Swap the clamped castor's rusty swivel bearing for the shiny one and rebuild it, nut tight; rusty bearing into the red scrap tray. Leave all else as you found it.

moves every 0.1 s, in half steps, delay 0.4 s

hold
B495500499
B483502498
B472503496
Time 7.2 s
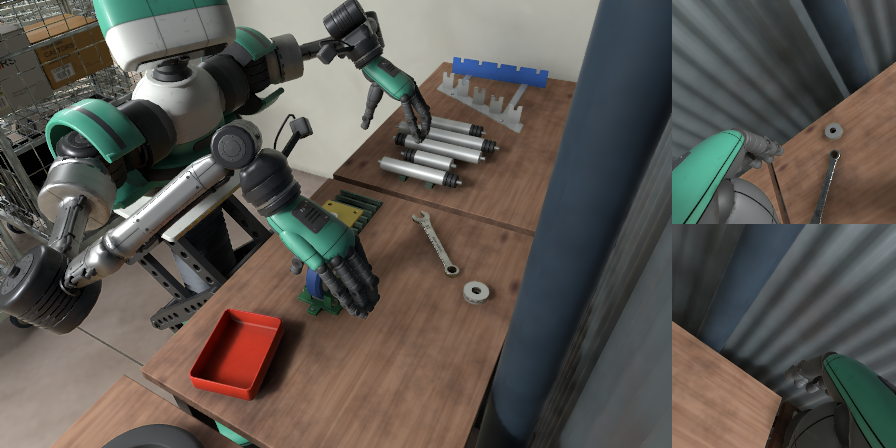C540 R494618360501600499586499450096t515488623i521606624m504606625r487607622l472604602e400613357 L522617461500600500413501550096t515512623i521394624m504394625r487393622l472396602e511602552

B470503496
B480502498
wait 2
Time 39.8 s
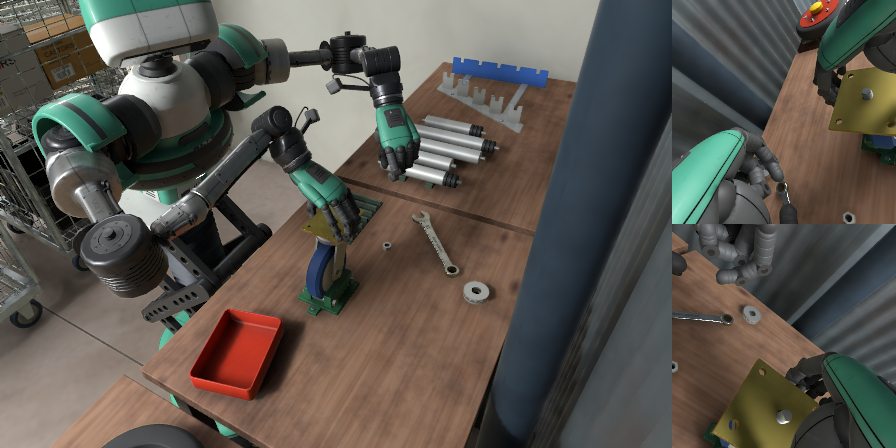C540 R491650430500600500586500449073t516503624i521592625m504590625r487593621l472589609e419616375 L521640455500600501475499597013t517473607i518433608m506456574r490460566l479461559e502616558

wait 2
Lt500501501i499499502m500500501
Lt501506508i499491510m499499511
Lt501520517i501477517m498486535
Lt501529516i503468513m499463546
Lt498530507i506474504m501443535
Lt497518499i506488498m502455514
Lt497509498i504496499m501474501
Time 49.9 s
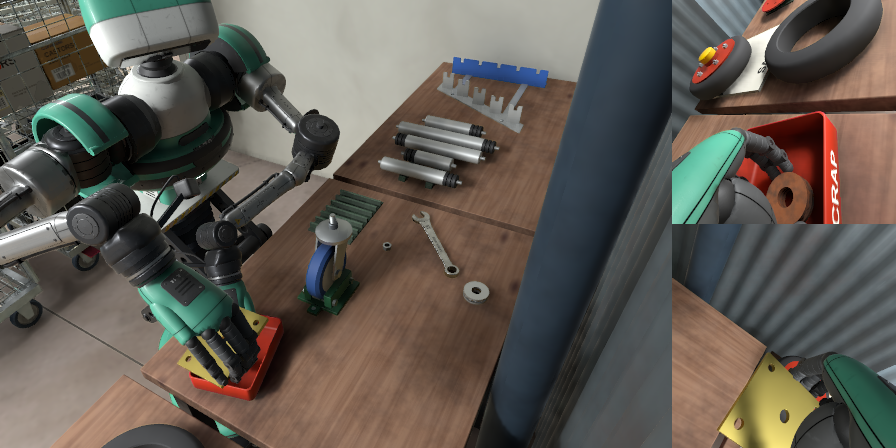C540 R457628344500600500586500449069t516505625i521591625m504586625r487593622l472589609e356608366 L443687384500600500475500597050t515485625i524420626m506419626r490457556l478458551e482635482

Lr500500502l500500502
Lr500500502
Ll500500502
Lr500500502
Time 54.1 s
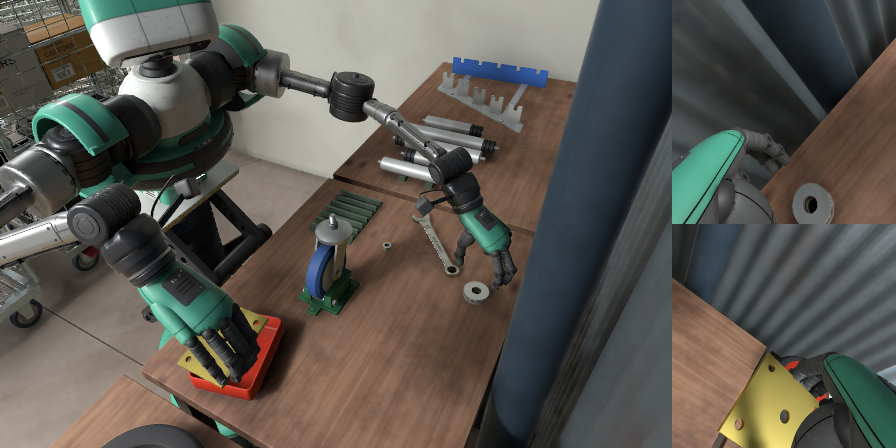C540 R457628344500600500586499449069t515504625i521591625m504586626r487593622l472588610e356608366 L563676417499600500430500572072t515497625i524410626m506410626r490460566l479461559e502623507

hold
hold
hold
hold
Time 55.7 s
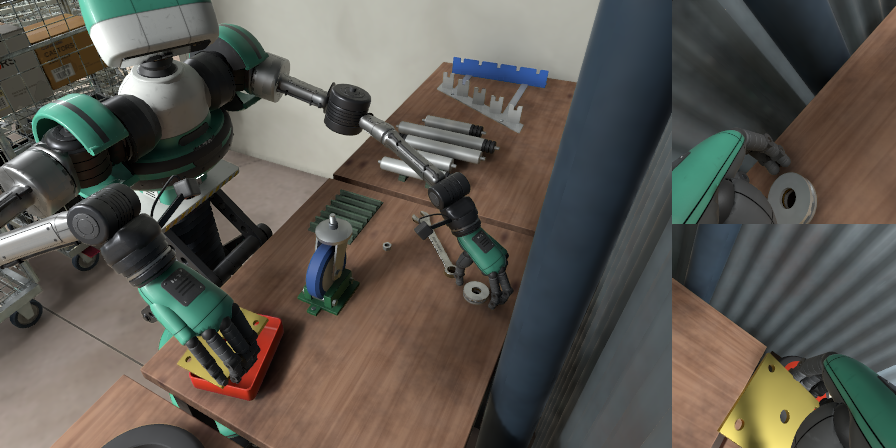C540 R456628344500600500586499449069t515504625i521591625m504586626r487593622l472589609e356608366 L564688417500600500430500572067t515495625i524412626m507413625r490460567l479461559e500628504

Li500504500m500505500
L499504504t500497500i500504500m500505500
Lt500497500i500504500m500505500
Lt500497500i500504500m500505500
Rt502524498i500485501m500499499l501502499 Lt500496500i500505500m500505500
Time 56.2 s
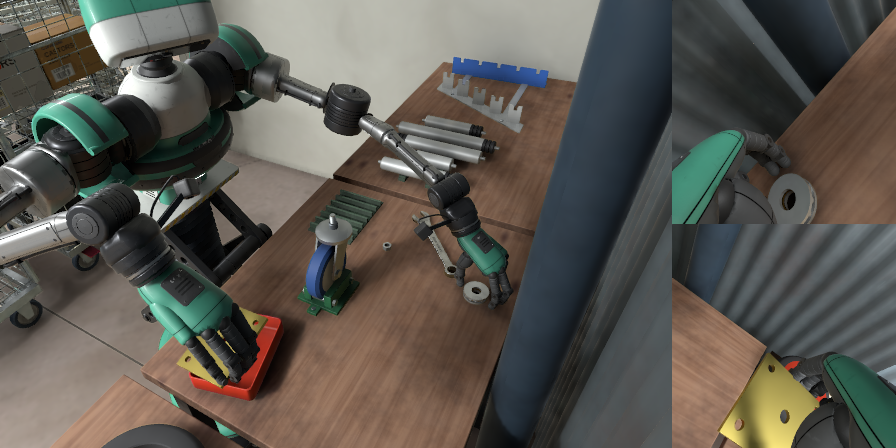C540 R456628344500600500586499449069t515504625i521591625m504586626r487593622l472589609e356608366 L564688416501600499430501572062t515492625i524415626m506415625r490460567l479461559e500628504

Lt500496500i500505500m500505500
Lt500496500i500505500m500505500
Lt500496500i500505500m500505500
Lt500496500i500506500m500505500
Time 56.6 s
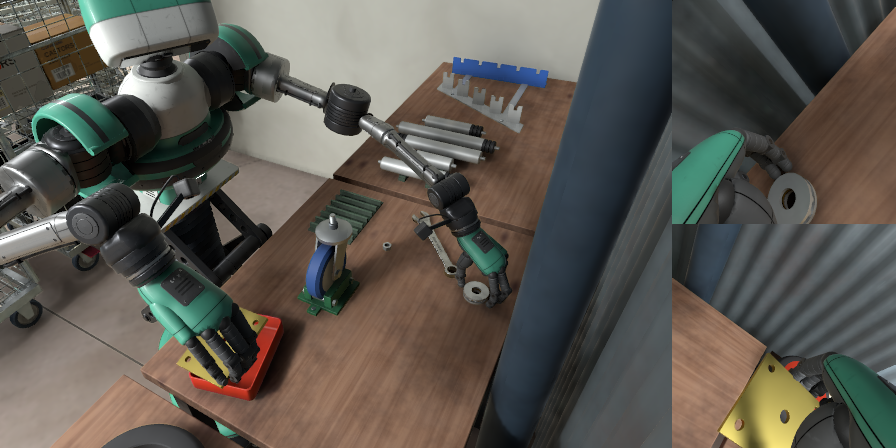C540 R456628344500600500586499449069t515504625i521591625m504586626r487593622l472589609e356608366 L564688417500600499430501572055t515489625i524419626m506420625r490460567l479461559e500628504

Lt500501500i500506500m500501500
Lt500501500i500506500m500499500
Lt500496499i500503499m500502499r500500499
Lt501486498i499506498m500506498r500500498l500500499
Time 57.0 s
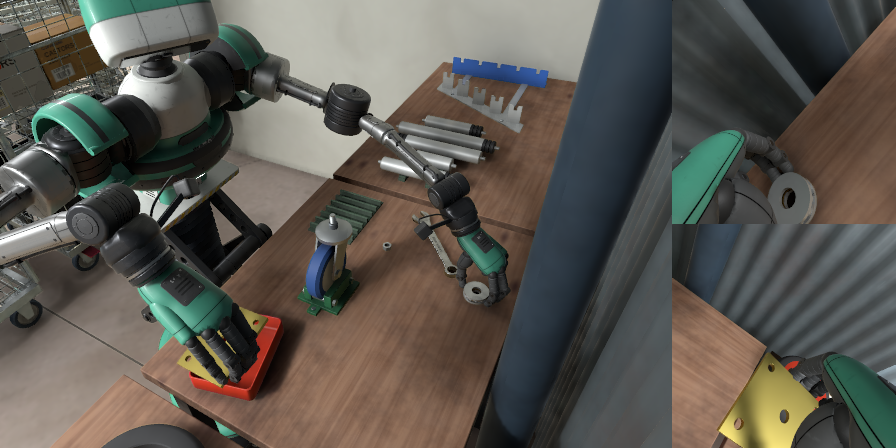C540 R456628344500600500586499449069t516504624i521591625m504586625r487593622l473588610e356608366 L564688417500600499430501571047t515487625i524424626m506425625r490460567l479461559e500628504

Lt501478497i499510498m500510498r500500497l500500497
Lt502477496i498511498m500511497r500500497
Li499512498r500500497l501500497
Lt502477496m499511497r500500497
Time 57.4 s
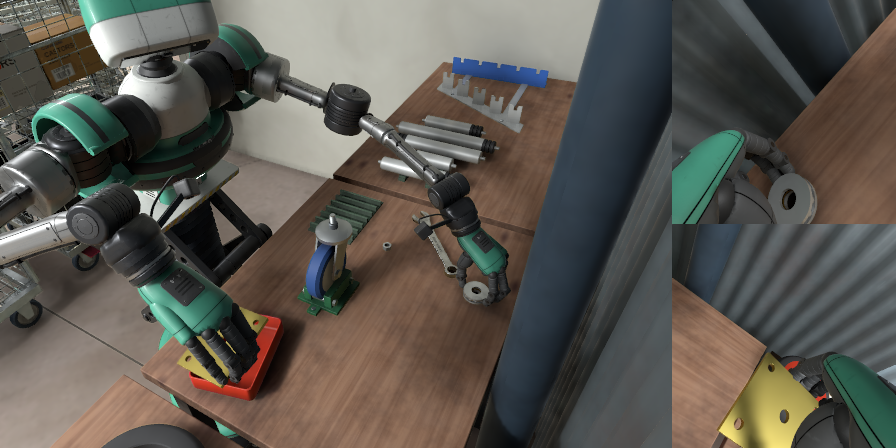C540 R456628344500600500586499449069t516504624i521591625m504586625r487593622l473588610e356608366 L564688417500600499430501571045t515486624i524426625m506425625r490460566l479461559e500628504

Lr500500497l501499498
Lr500500497l500500498
L498502502
L498494502i498512498m500511497r500499497l500499498
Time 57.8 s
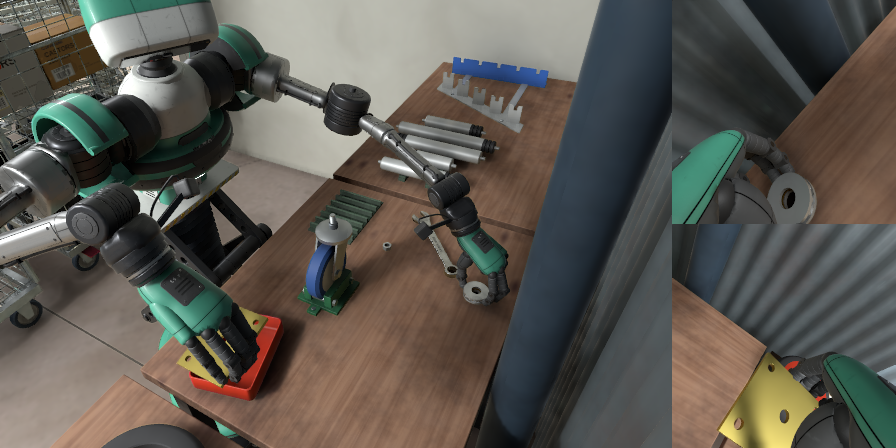C540 R456628344500600500586499449069t516504624i521591625m504586625r487593622l473588610e356608366 L564688417500600499430500571044t515485624i524427625m507426625r490460562l479461556e500628504

L498480502
L492456502500502500500
L482438503500504500500t501477495r499499499l500499499
L463426509500510500500e523470545
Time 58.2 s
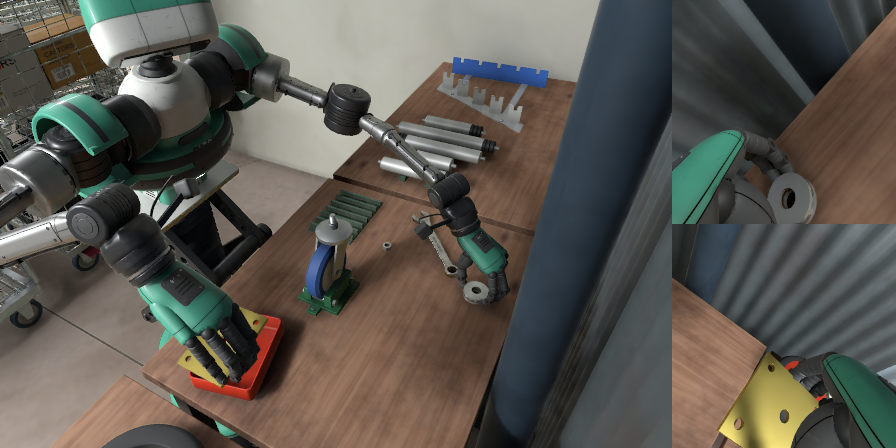C540 R457628344500600500586500449069t516504624i521591625m504586625r487593622l473588610e356608366 L563688417500600500430500571043t515485624i524427625m506426625r491460559l479460553e500628505

L445422512500514500500e523468555
L434422515500516502500r500499499
L429424514500518502500
L427424514500518502500
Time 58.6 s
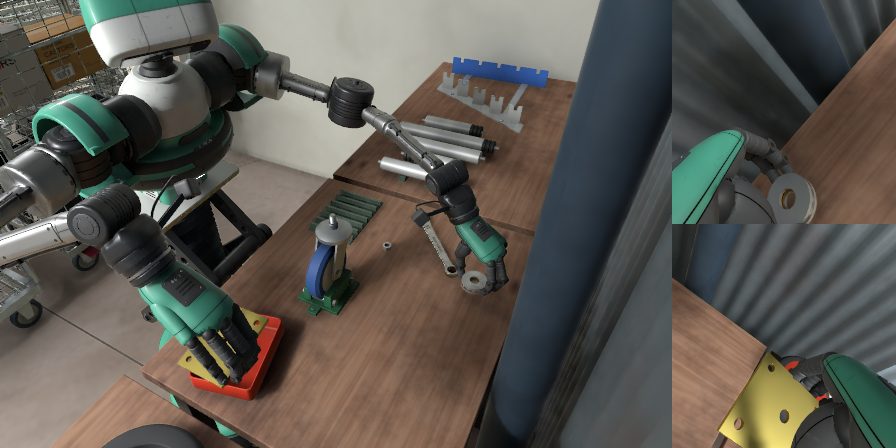C540 R457628344500600500586500449069t516504624i521591625m504586625r487593622l473588610e356608366 L561678417500600500432500573043t515485624i524427626m506426625r490459557l479459551e502625508

L425424514500518502500
Rt500524498i499484500l499503499 L425422514500520502500
L426424516500520500500e505470528
L423428515500518500500e505468524
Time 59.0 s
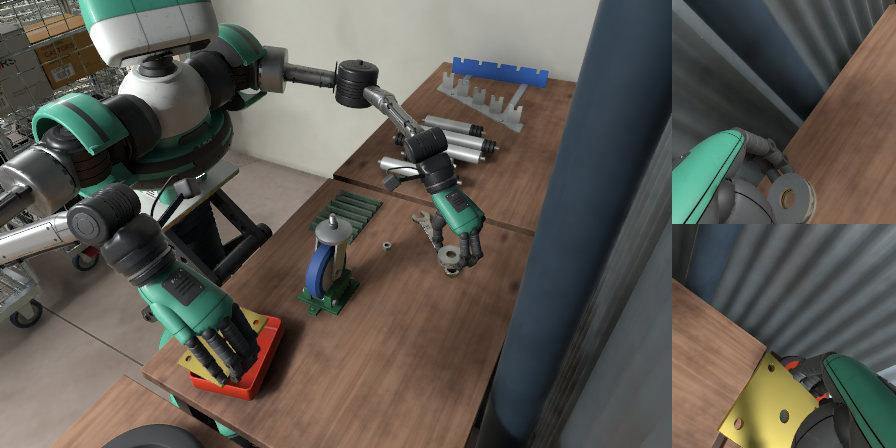C540 R457628344500600500586500449069t516504624i521591625m504586625r487593622l473588609e356608366 L547662420500600500441500581043t515485624i524427626m506426625r490458556l479459551e506619520

L417436516500518502500
L410450517500520502500
L404466518500518502500
L400484521500516502500
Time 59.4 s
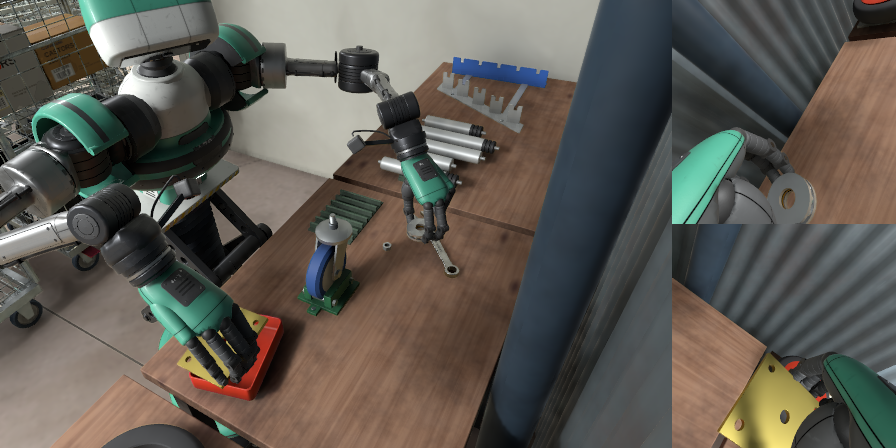C540 R457628344500600500586500449069t515504624i521590625m504586625r487592622l472588609e356608366 L529645424501600500454501589043t515485624i524427626m506426625r490458556l479459551e508613529

L400496521500516502500e499496516
L410502517500514502500
L423502515500512502500
L445504511500508502500
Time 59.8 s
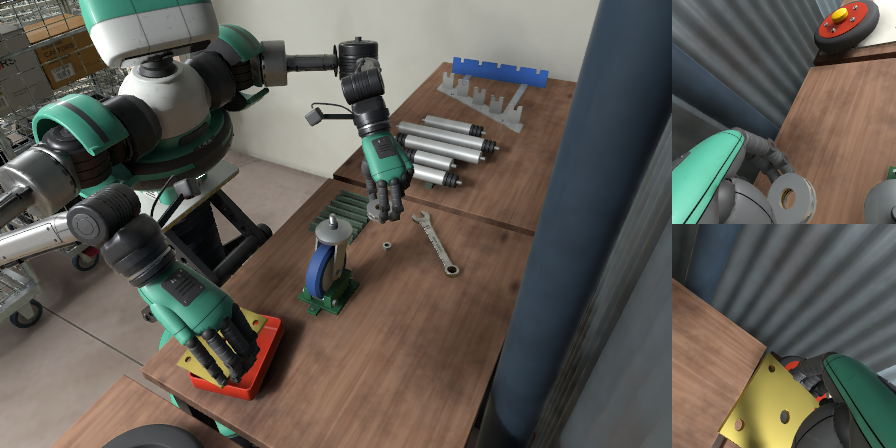C540 R457628344500600500586500449069t515504624i521590625m504586625r487592622l472588609e356608366 L509638428501600500466500594043t515485624i524427626m506426625r490458556l479459551e508611533

L467500506500506502500
hold
L496498501
hold
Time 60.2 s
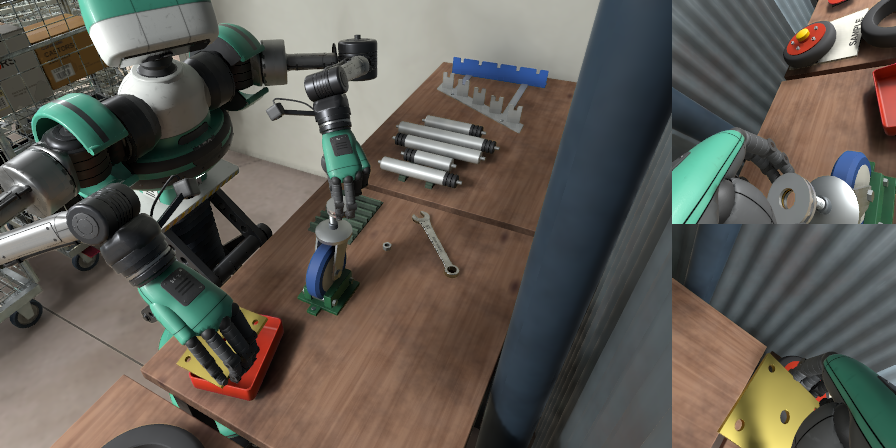C540 R456628344500600500586500449069t515504624i521590625m504586625r487592622l472589609e356608366 L493639431500600500474500597043t515485624i524427626m506426625r490458556l479459551e508611535

hold
hold
L500500500
L502504500
L502508500
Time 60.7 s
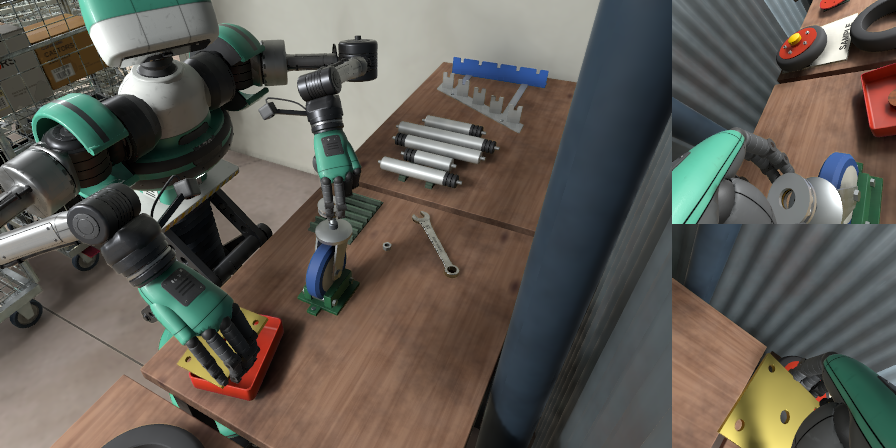C540 R457628344500600500586500449069t515504624i521590625m504586625r487593622l472589609e356608366 L491639431499600500475500597043t515485624i524427626m506426625r490458556l479459551e508611535

L500508500
L498510500
L498510500t500478496r500499499
L500510502
L500510502
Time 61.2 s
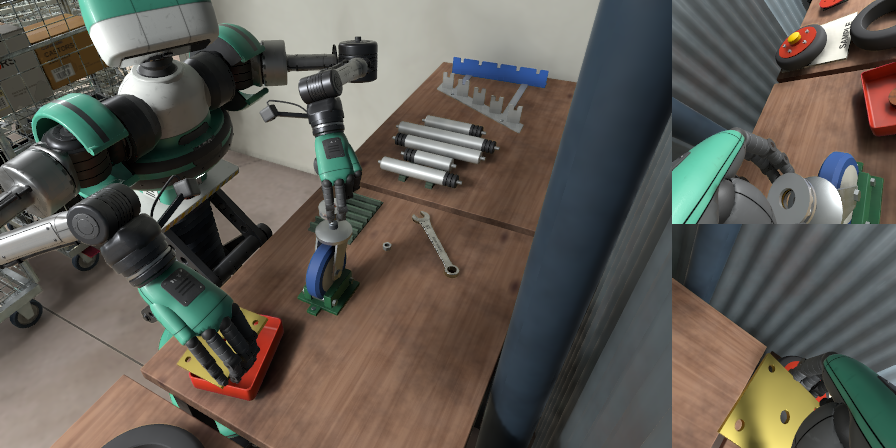C540 R457628344500600500586500449069t515504624i521590625m504586625r487593622l472589609e356608366 L491640431499600500475500597043t515485624i524427626m506426625r490458556l479459551e508612535

L500510500
L498508500
L498508500
Rt502525498i500486501 L500510502
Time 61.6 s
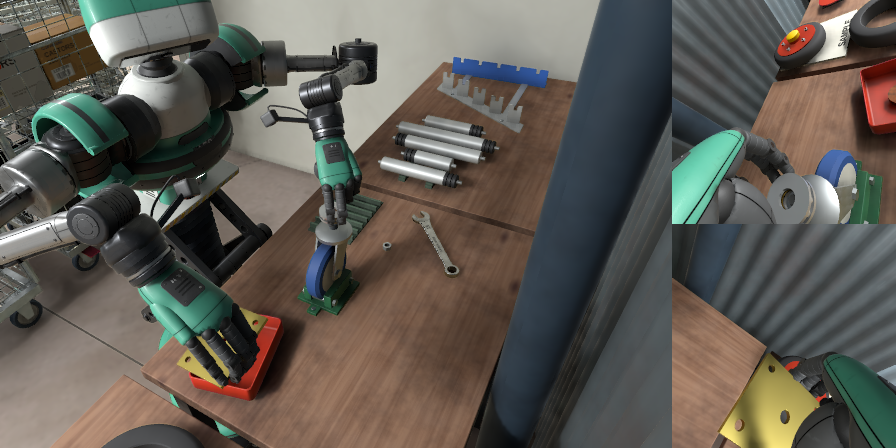C540 R457628344500600500586500449069t515504624i521590625m504586625r487593622l472589609e356608366 L491643431499600500475500597043t514485624i524427626m506426625r490457556l479459551e507613535

L500510502
L498508500
L498508500t502477496
L498510500
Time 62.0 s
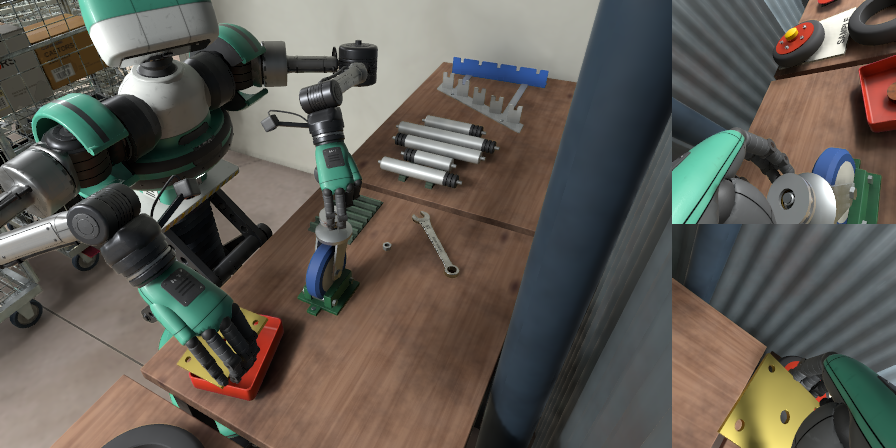C540 R457628344500600500586500449069t515504624i521590625m504586625r487593622l472589609e356608366 L491646431499600500475500597043t514485624i524427626m506426625r490457556l479459551e507614535

L500498502
hold
hold
Ri500484500l501502499
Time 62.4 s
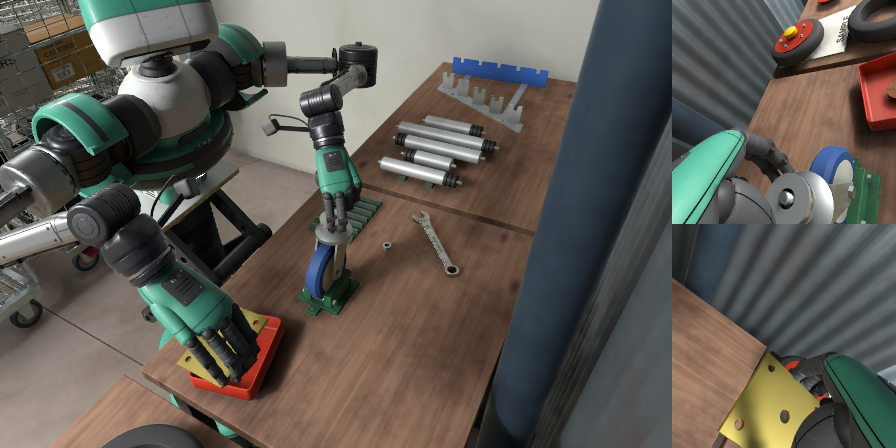C540 R457628344500600500586500449069t515504624i521591625m504586625r487593622l472589609e356608366 L491647431499600500475500597043t514485624i524427626m506426625r490457556l479459551e507615536

hold
hold
Lt503478496
L500496502
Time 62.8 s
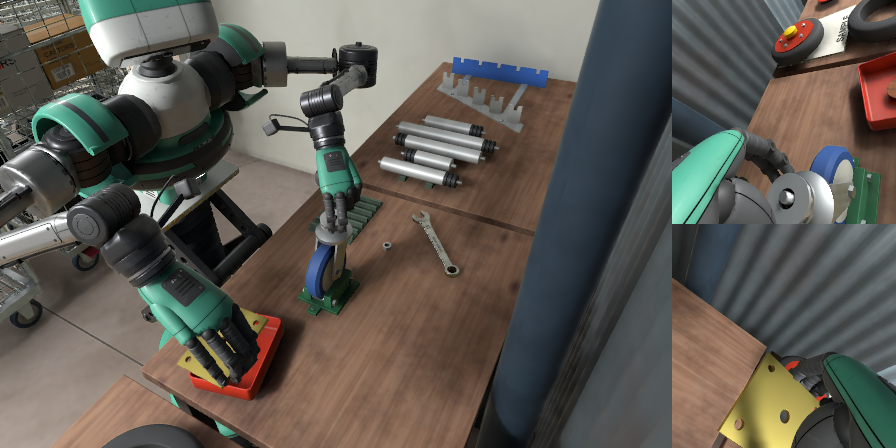C540 R457628344500600500586500449069t515504624i521591625m504586625r487593622l472589609e356608366 L491647431499600500475500597043t514485624i524427626m506426625r490457556l479459551e507615535

L501494504
L501498504
L501504504
L498510502
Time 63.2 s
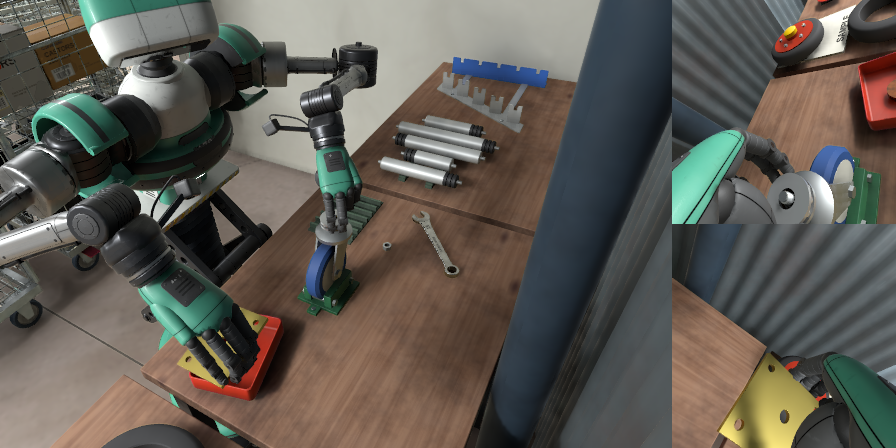C540 R457628344500600500586500449068t515504624i521590625m504586625r488593622l473588609e356608366 L491647431499600500475500597043t515485624i524427626m506426625r490457556l479459551e507615535

L500498502
hold
Ri499486501r500495501l499504499
hold
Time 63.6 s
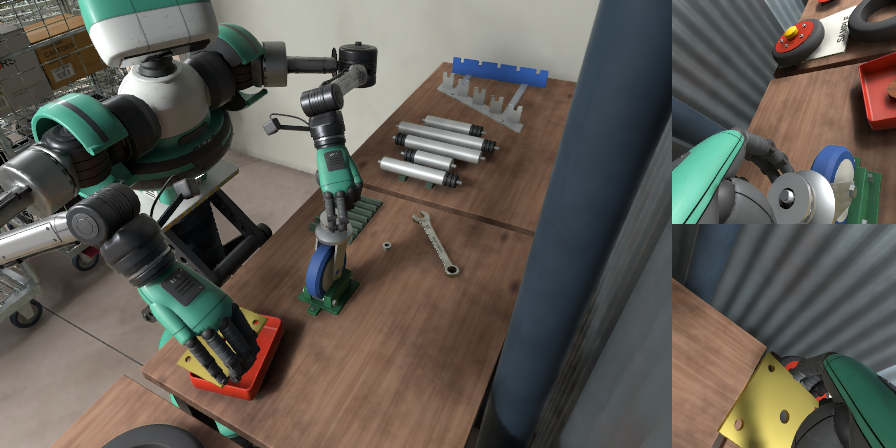C540 R456628344500600500586499449068t515504624i521590625m504586625r488593622l473588609e356608366 L492647431499600499475500597043t515485624i524427626m506426625r490457556l479459551e507615536

hold
hold
Rt502524498i500484500r500497500l501500500 L498496502
L494496501
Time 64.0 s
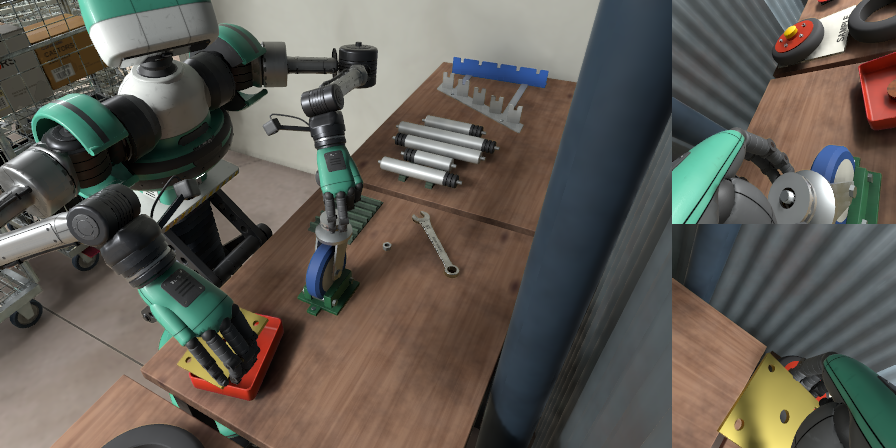C540 R456628344500600500586500449069t515504624i521591625m504586625r488593622l472590609e356608366 L492647431499600500475500597043t516484624i524426626m506426625r490457556l479459551e507615536

L492496500
L496500499
L498506500
L498510502t500478495
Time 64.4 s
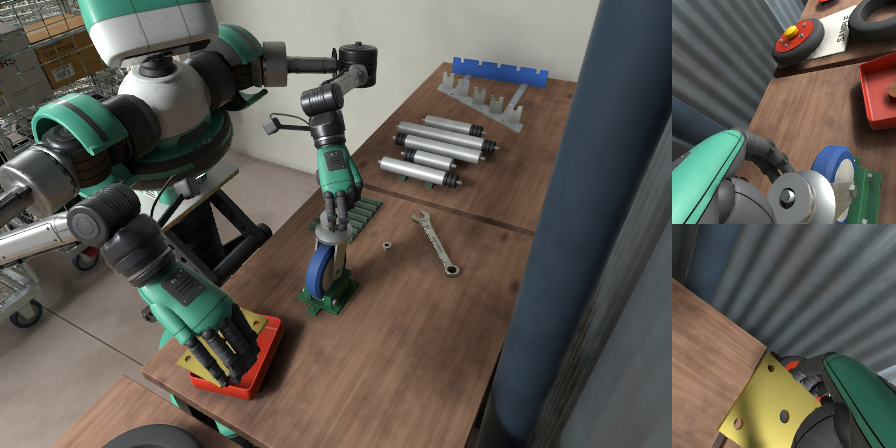C540 R457628344500600500586500449069t516504624i521590625m504586625r487592622l472592608e356608366 L491646431499600500475500597043t516485624i524427626m506426625r490457556l479459551e507615536

L500496502
L500496500
hold
hold
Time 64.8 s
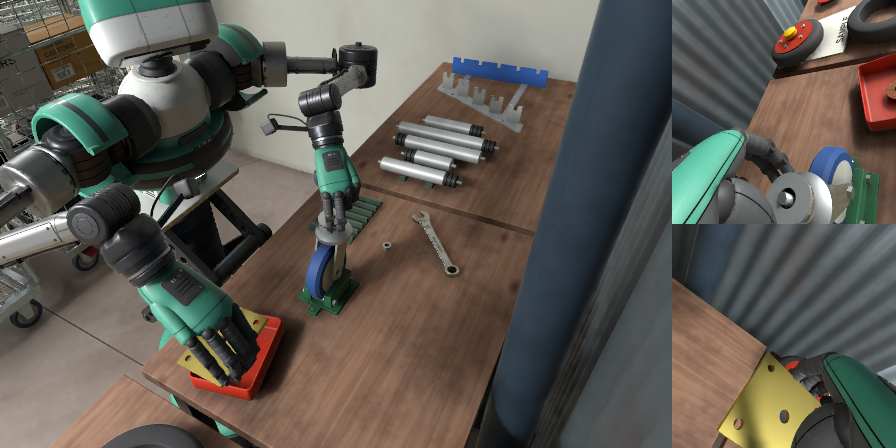C540 R456628344500600500586499449068t516504624i521590625m504586625r487592622l472592608e356608366 L491647431500600500475500597043t516485624i524427626m506426625r490457556l479459551e507615535

hold
Rt500524498i500486501r500496500l500499500 L500498502
hold
L502496502
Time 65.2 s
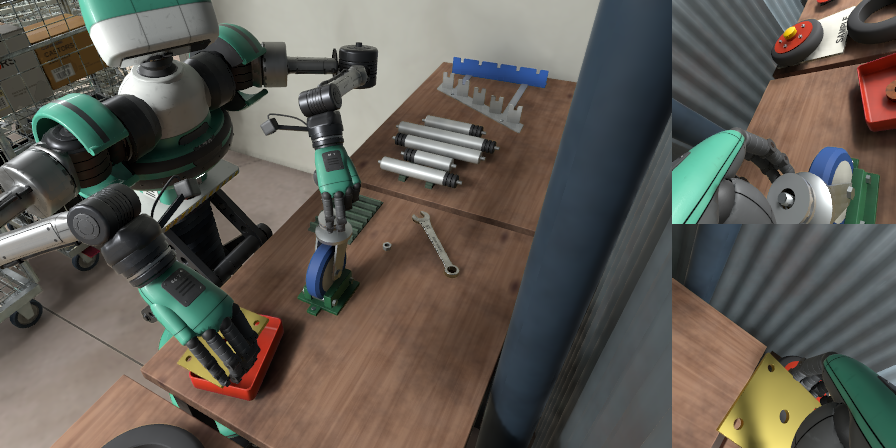C540 R457628344500600500586500449068t516504624i521590625m504586625r487592622l472592608e356608366 L491647430499600500475500597043t514485624i524427626m506426625r490457556l479459551e507615535

L504496499
L502500500500500498500
L500506500
L500510502
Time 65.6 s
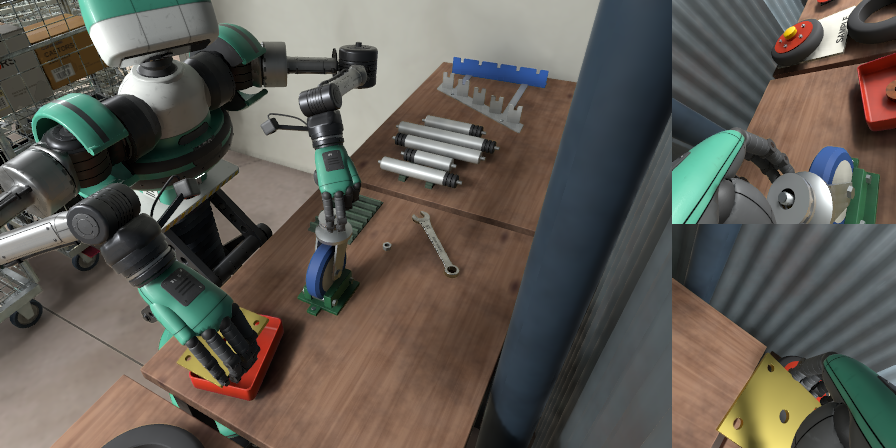C540 R457628344500600500586500449069t516504624i521591625m504586625r487592622l472591608e356608366 L491646431499600500475500597043t514485624i524427626m506426625r490457556l479459551e507615535

L500510502
L498510502
L498510500
hold
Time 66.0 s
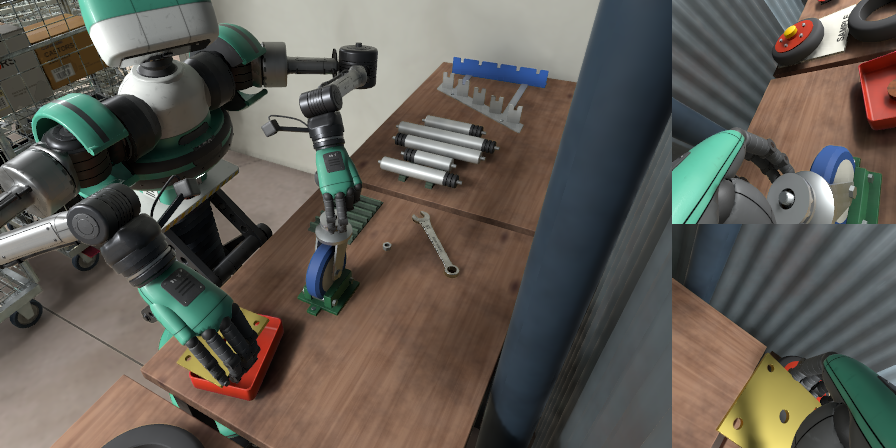C540 R457628344500600500586499449069t516504624i521591625m504586625r487592622l472591608e356608366 L491648430500600500475500597043t514485624i524427626m506426625r490457556l479459551e507616535

hold
L500502502
hold
L500498500
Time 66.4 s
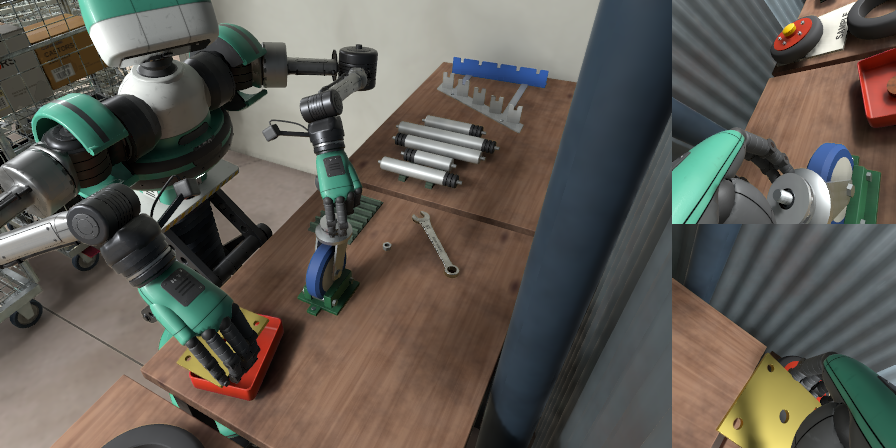C540 R457628344500600500586500449069t516504624i521591625m504586625r487592622l472591608e356608366 L491649430500600500475500597043t514485624i524427626m506426625r490457556l479459551e507617536

hold
hold
Rt499524498i499484500l501498501 Lt502477496
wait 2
Ri500486501l501499500 Lt502481497i499510498m500510497
L498500502t501492499i500504499m500504499
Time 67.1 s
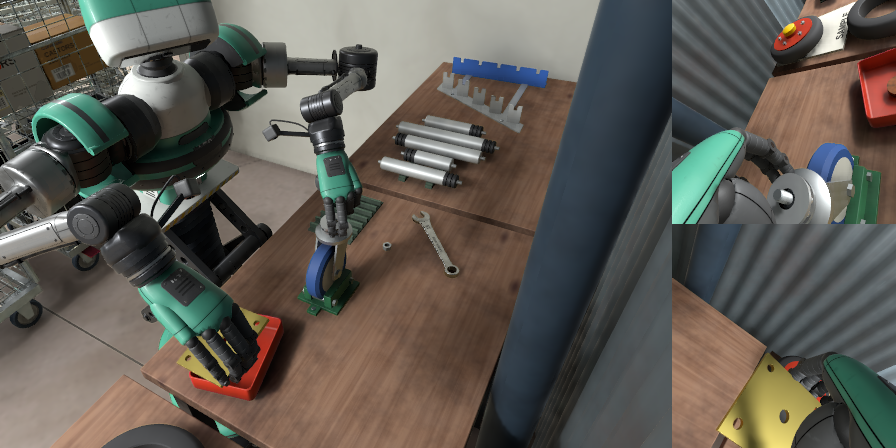C540 R457628344500600500586500449069t516504624i521591625m504586625r487592622l472591608e356608366 L491649430500600500475500597043t514485624i524427626m506426625r490457556l479459551e507617536

Lt500501500i500499500m500499500
Li500499500m500499500
Lt500501500i500498500m500498500
Lt500502500i500498500m500498500
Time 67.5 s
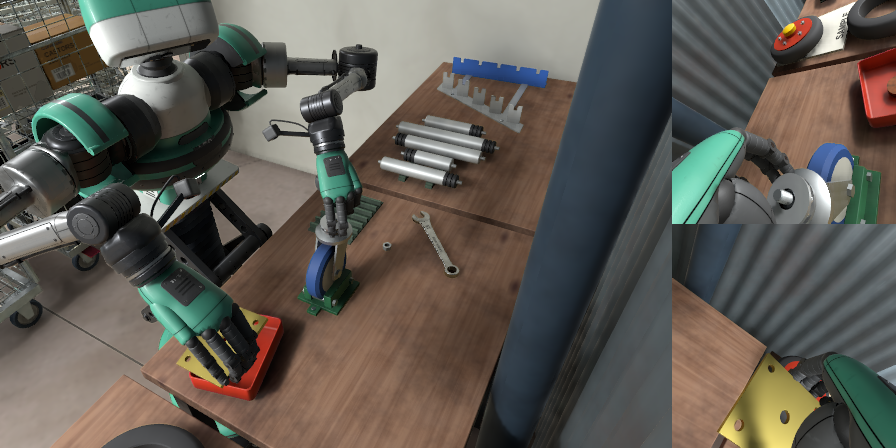C540 R457628344500600500586499449069t515504624i521590625m504586625r487592622l473590609e356608366 L491649430500600500475500597044t514485624i524427626m506426625r490457556l479459551e507617536

Rt501525498l499502499 Lt500504500i500495500m500495500r500500501
Lt500506500i500491500m500492500r500501502l501502503
L500498500t500503500m500494500r500502506l500502505
Lt501500500r500501504
Lr500503504
R502498508 L500490500r500502503l500500502
R506500519 L500480500r500501503
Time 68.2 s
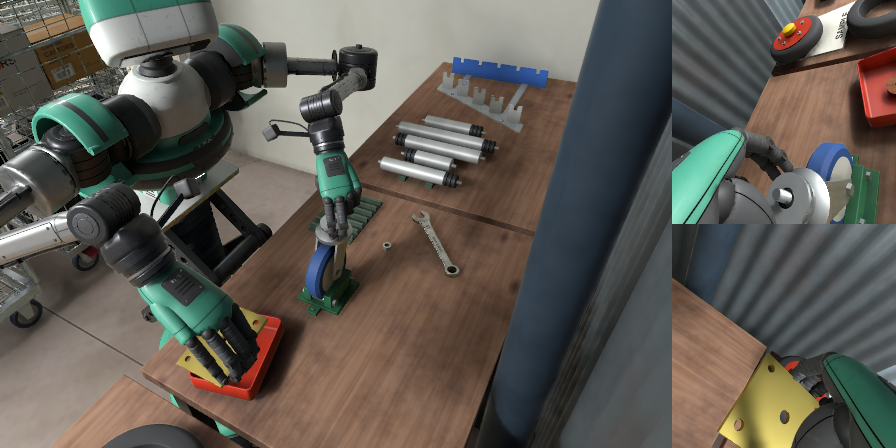C540 R457628344500600500586500449069t515504624i521590625m504586625r487592622l473589609e356608366 L491650431500600500475500597059t514492624i524418626m506417625r490458558l479460553e507617536

R514504540499500504500 L500464502l501500502
R520508559497500507500 L503452504r500500502
R527508576495500507500 L519458517r500499502l500500502
R531510590495500507500 L541476535
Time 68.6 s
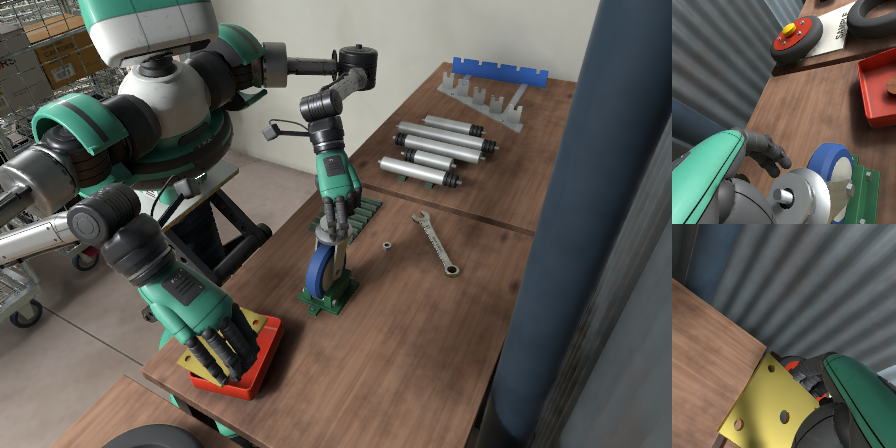C540 R457628345500600500586499449069t515504624i521590625m504586625r487592622l472589609e356608366 L491648431500600500475500597060t515491624i524415626m506416625r490461563l478461557e507616535

R535512599495498507500 L561492553l500500501
R536512601498498509500 L573502563
R535512599498500509500 L576516565
R535512599496500509500 L575530563e481506569
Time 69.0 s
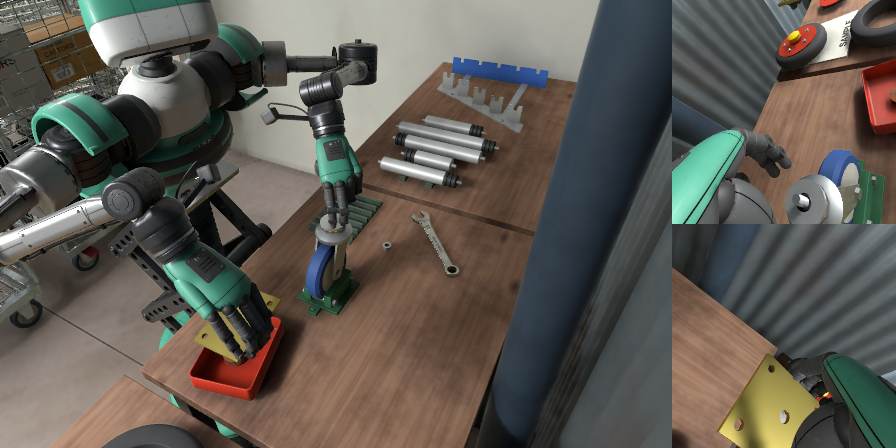C540 R461630358496600497586502449069t515504624i521590625m504586625r487592622l472589609e363609364 L494640433500600500475500597060t515491624i524415626m506416625r490460566l479461559e507613539

R533514598496498509500 L561556552
R533514598497498507500e592496511 L544578536
R535512597497500507500 L527596525
R535512597497500507500e601488528 L518600519
